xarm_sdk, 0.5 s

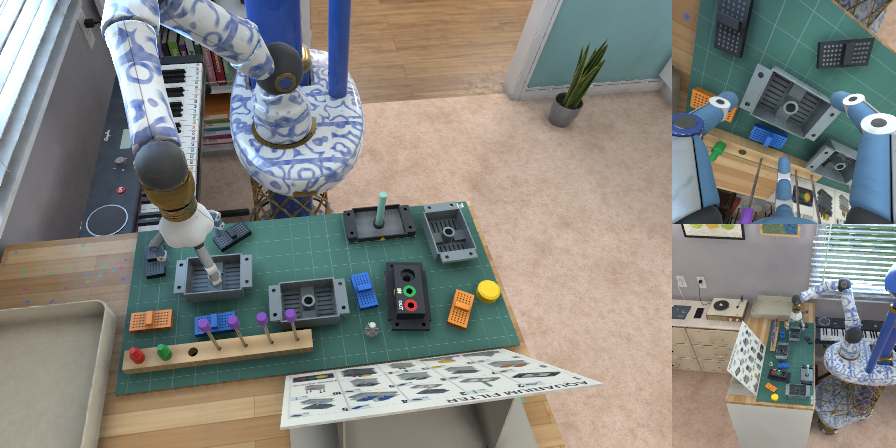R 455 -179 111, 0 1 -100, 2 100 1, 114, tips 0 -65 147, 56 33 147, -56 33 147. Base. Camera 959 6 873, -59 9 -81, 12 99 2
arm.set_servo_cartesian([455.4, -179.1, 110.8, 179.5, 0.1, 179.1])
arm.set_gripper_position(681)
arm.move_thumb(0.0, -64.9, 146.9)
arm.move_index(56.2, 32.7, 147.0)
arm.move_middle(-56.2, 32.7, 147.1)
base.move(0.0, 0.0, 0.0)

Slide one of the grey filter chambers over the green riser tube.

arm.set_servo_cartesian([460.0, -193.5, 83.4, 180.1, 0.3, 179.0])
arm.set_gripper_position(685)
arm.move_thumb(0.0, -65.0, 146.9)
arm.move_index(56.6, 32.8, 146.9)
arm.move_middle(-56.5, 33.0, 147.0)
base.move(-0.1, 0.2, 0.0)
